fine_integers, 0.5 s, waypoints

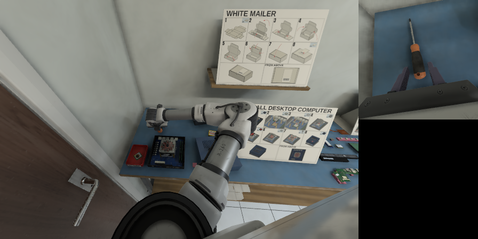R 779 -47 47, 49 -12 -87, -23 -97 0, 48. Base. Head -16 45. Camera 248 -23 622, 68 -20 -71, -28 -96 0
77920,-4725,4664,29549,-3412,7918,4797,0,0,0,-2868,7849

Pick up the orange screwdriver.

78730,-4861,1753,29537,-3473,7913,4797,-5,-4,0,-2855,7848
